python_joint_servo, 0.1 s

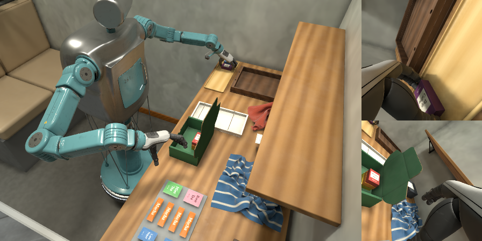R joints 33 71 -12 108 97 -55 -38, 506 -336 235, 39 12 -91, 54 77 33, 96, tips 15 -12 123, 21 106 124, 4 106 125. L joints 0 58 10 89 39 -53 -7, 448 614 22, -1 39 -92, -100 -1 0, 66, tips 16 -6 124, 21 -87 125, 4 -87 125. Torso joints 333. Base. Camera 775 -828 965, -29 64 -71, 91 42 0
right.servo_j([0.571, 1.232, -0.203, 1.885, 1.697, -0.965, -0.664])
right.gripper.move(0.096)
right.move_thumb(0.015, -0.012, 0.123)
right.move_index(0.021, 0.106, 0.124)
right.move_middle(0.004, 0.106, 0.125)
left.servo_j([-0.003, 1.013, 0.167, 1.558, 0.684, -0.919, -0.114])
left.gripper.move(0.066)
left.move_thumb(0.016, -0.006, 0.124)
left.move_index(0.021, -0.087, 0.125)
left.move_middle(0.004, -0.087, 0.125)
torso.move(0.333)
base.move(0.000, 0.000, 0.000)

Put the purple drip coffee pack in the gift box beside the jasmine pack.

left.servo_j([-0.008, 1.024, 0.178, 1.572, 0.693, -0.934, -0.111])
left.gripper.move(0.051)
left.move_thumb(0.016, -0.018, 0.124)
left.move_index(0.020, -0.079, 0.125)
left.move_middle(0.004, -0.082, 0.124)
